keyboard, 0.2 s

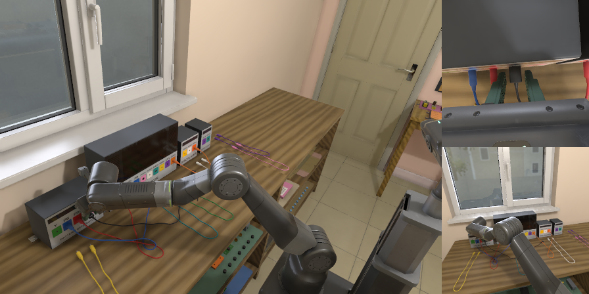R -356 778 770, -35 91 24, 56 0 83, 30. Base. Camera 851, 6 52 85, 99 -11 0

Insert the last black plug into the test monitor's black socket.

> d11 r14 w1
